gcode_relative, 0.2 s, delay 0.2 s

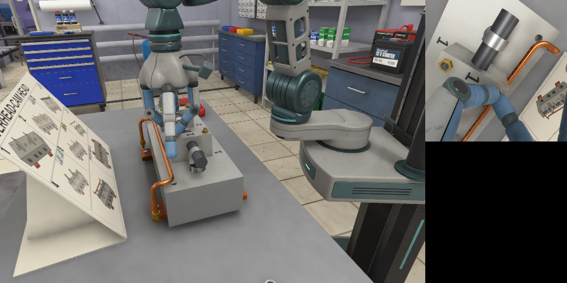R 513 238 179, 0 1 -100, 98 17 1, 0, tips 0 -8 155, 113 0 147, 0 6 155, -114 0 146. Base. Camera 385 738 413, 8 -88 -47, -100 -8 -3

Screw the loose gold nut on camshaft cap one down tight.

G91 G1 X0.6 Y-0.2 Z-0.1 A-0.1 B0.4 C-25.5 S0.0
M100 (thumb) 0.0 1.1 -1.0
M100 (index) -1.7 0.0 1.2
M100 (middle) 0.0 -2.0 -2.0
M100 (ring) -1.3 0.0 -1.1
